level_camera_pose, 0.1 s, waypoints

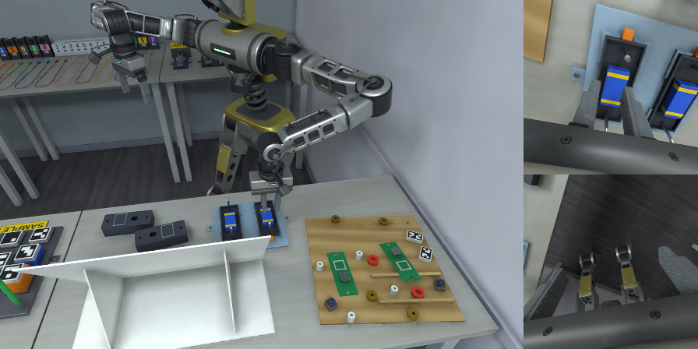R -397 462 968, 0 100 0, -74 0 67, 110. L 10 692 698, -1 100 0, -99 -1 -15, 26. Base. Camera 772, -2 63 77, 100 2 0
R401616492500600500426500567110 L502673425499600500401499485026 B500500500

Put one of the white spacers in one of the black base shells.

L510670415500600499401500485023
